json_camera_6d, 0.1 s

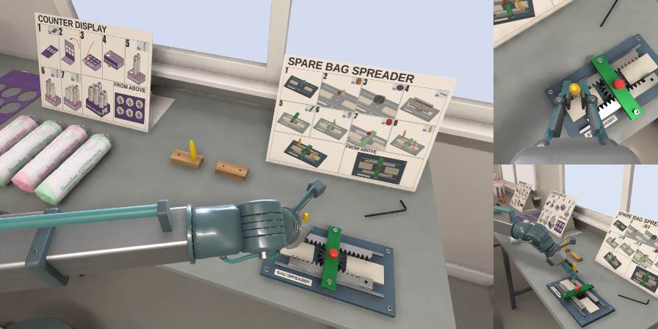R 123 136 611, 45 19 87, 68 56 -47, 14. Base. Camera 617, 2 -66 -75
{"arm": {"position": [0.123, 0.136, 0.611], "rotation": [0.583, -0.803, -0.121, 0.677, 0.563, -0.474], "gripper": 0.014}, "base": [0.000, 0.000, 0.000]}

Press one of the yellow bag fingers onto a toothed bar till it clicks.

{"arm": {"position": [0.123, 0.138, 0.612], "rotation": [0.583, -0.803, -0.121, 0.677, 0.563, -0.474], "gripper": 0.007}, "base": [0.000, 0.000, 0.000]}
